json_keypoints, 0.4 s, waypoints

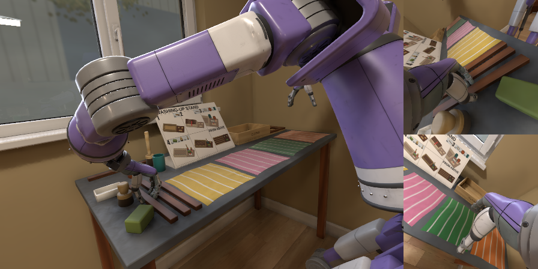R 316 -446 232, 0 0 -100, 100 0 0, 96, tips 15 -12 123, 21 106 124, 4 106 125, -13 107 122. L 460 334 18, 1 -1 -100, -1 100 -1, 23, tips 15 -27 124, 21 -66 125, 4 -65 124, -13 -66 122. Base. Camera -95 560 329, 75 -63 -21, -66 -75 -8
{"right": {"points": [316.3, -446.0, 351.6, 258.4, -446.0, 231.6, 374.4, -446.0, 231.6], "thumb": [14.9, -12.0, 123.1], "index": [21.1, 105.6, 124.2], "middle": [3.9, 106.3, 125.3], "ring": [-12.6, 106.7, 121.6]}, "left": {"points": [459.4, 335.3, 137.9, 460.2, 356.2, 17.7, 460.6, 312.7, 18.0], "thumb": [14.5, -27.4, 124.2], "index": [20.9, -66.2, 125.1], "middle": [4.3, -65.5, 123.7], "ring": [-13.0, -66.0, 122.1]}, "base": [0.0, 0.0, 0.000]}

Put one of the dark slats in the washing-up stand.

{"right": {"points": [316.8, -446.0, 351.5, 258.8, -446.0, 231.5, 374.8, -446.0, 231.5]}, "left": {"points": [459.3, 333.3, 138.4, 459.4, 356.9, 18.5, 459.7, 310.2, 18.4], "thumb": [14.6, -27.6, 124.2], "index": [20.8, -66.3, 125.0], "middle": [4.3, -72.9, 126.8], "ring": [-13.0, -66.1, 122.1]}}
